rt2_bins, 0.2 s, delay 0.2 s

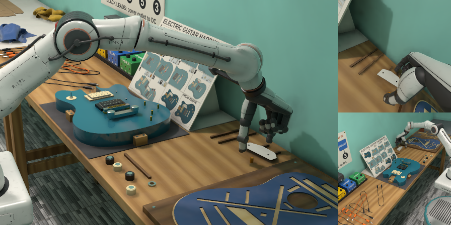R 819 -155 848, -8 -2 -100, 97 25 -8, 63, tips 22 8 177, 22 123 178, 9 62 105, -14 57 94, -30 55 84. Base. Camera 3 -1236 1520, 40 82 -41, 90 -43 2

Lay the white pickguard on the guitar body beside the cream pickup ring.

0 129 128 128 129 127 128 185 128 133 121 129 122 116 128 128 128 128 128 128 128 128 128 128 128 128
